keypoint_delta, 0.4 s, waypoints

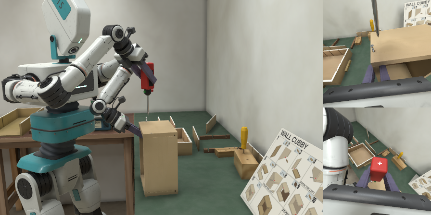R -56 145 1327, 46 71 54, 76 0 -65, 42. L -59 403 1336, 81 57 13, 16 0 -99, 15. Base. Camera 577, 0 20 98, 100 2 0

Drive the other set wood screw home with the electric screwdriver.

R499500503531500474470500526 L501501501498500513503500484 B500500500
